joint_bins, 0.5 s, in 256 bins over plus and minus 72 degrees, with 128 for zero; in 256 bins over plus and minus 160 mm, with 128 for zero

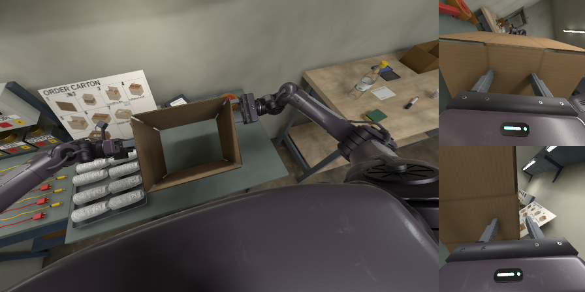R joints 33 49 -40 72 -64 59 -16, 510 -165 245, 6 100 3, 87 -7 49, 60. L joints 53 58 -81 81 -27 68 96, 478 140 223, -9 -99 -5, -49 0 87, 80. Torso joints 871. Base. Head -17 60. Camera 120 -20 714, 47 -15 -87, -30 -95 0

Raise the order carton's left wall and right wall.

136 117 116 104 118 129 147 139 124 116 128 108 114 139 149 185 128 128 128 128 128 128
